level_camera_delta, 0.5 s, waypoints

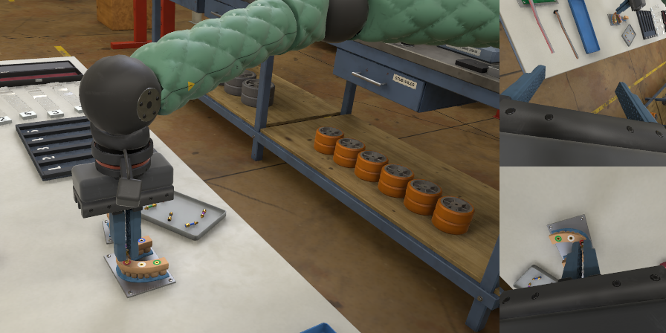R -124 405 533, 1 100 0, -87 1 -50, 5. L 367 200 239, -66 68 33, 4 -40 91, 110. Camera 1255, 4 45 89, 100 -9 0

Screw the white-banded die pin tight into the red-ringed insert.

R500499500501630500501 L500500500500500500500
